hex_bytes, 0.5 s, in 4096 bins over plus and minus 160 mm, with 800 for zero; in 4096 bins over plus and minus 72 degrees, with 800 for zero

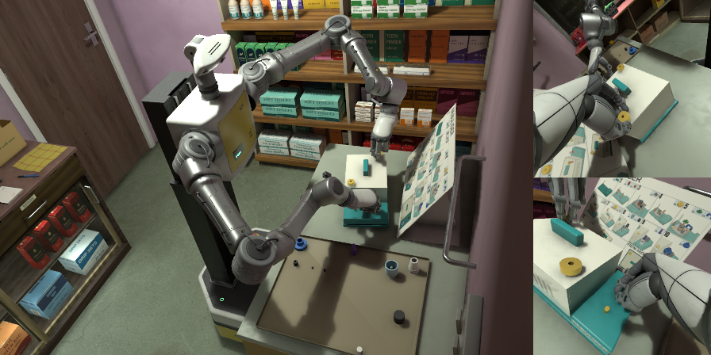R 148 1110 1057, 7 96 29, 99 -9 6, 0, tips 18 48 132, 25 59 135, 7 56 131, -11 46 60. L 234 1040 1268, 0 100 0, 48 0 88, 19, tips 16 -34 133, 25 -69 135, 6 -69 135, -11 -44 70. Base. Camera 1168, -12 65 75, 98 18 0

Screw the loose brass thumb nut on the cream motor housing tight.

801803802800800800FFF80C8158007FB7F08008008008008008008007F97F28097F77F8E9CF897FC7F27FB7FA8107FF80180E8008007F37CC800800800
